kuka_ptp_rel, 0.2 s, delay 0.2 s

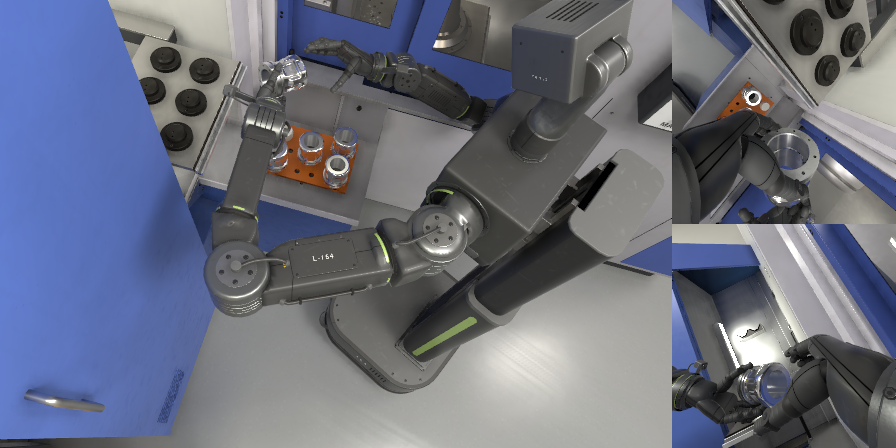R joints 11 23 -25 123 49 -19 48, 487 -6 1058, 21 97 -8, 88 -15 46, 81, tips 13 -10 103, 17 90 104, 3 89 106, -11 90 103, -24 87 86. L joints 92 61 -96 119 -100 32 -6, 538 93 1059, 46 -89 1, -21 -10 97, 66, tips 12 -1 105, 18 -82 105, 3 -77 105, -11 -75 102, -23 -75 92. Torso joints 711. Base. Camera 61 580 1872, 18 -37 -91, -75 -65 11

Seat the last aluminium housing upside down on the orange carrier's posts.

L: PTP_REL {A1 -0.44, A2 0.36, A3 0.32, A4 0.82, A5 -0.87, A6 -0.29, A7 1.75}
L: GRIP(51.4)
